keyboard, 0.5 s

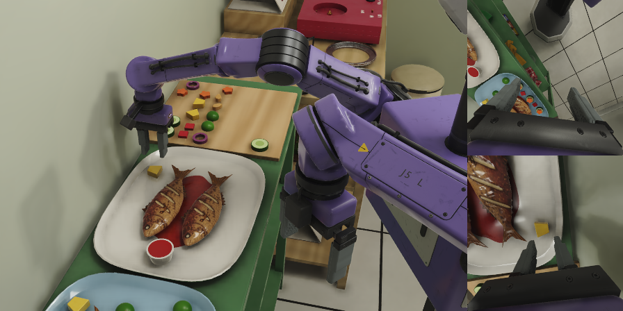R -197 778 1045, -1 100 0, -97 -1 26, 36. L 113 578 531, 0 100 0, 56 0 -83, 94. Base. Camera 844, 0 61 79, 100 0 0

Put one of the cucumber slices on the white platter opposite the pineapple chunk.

R> d13 r4 w109 i1 q1 j2
